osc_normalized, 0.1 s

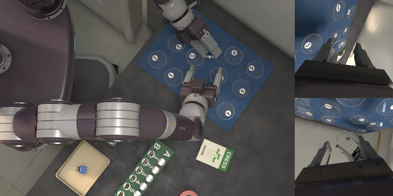R 545 9 100, 25 80 -54, -95 10 -30, 72. L 557 77 80, 67 -54 -51, 47 -22 85, 58. Base. Camera 387 -253 1326, -1 14 -99, 100 6 0

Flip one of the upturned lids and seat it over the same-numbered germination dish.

[0.015, 0.057, -0.036, 0.000, 0.000, 0.000, -0.53, 0.002, 0.000, 0.001, -0.002, 0.006, 0.002, -0.17, 0.000, 0.000, 0.000]
